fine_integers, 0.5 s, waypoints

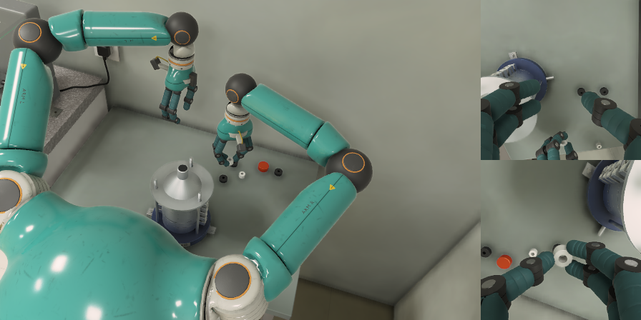R 475 -78 186, 0 0 -100, -58 81 0, 10, tips 0 -14 145, 12 14 146, -12 12 147. L 488 80 277, -2 0 -100, 99 -16 -2, 41, tips 0 30 146, 12 -29 146, -12 -28 147. Base. Camera -238 -270 999, 65 15 -74, 35 -93 12
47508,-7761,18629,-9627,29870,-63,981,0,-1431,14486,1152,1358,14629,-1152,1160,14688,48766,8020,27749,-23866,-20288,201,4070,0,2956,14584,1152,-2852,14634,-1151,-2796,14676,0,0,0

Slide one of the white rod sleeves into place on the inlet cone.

41539,951,25282,-6972,30690,87,0,0,-653,14198,1151,792,14443,-1151,505,14465,56697,12579,26729,-23935,-20360,30,4083,0,2953,14590,1152,-2863,14628,-1151,-2805,14674,-1,2,0
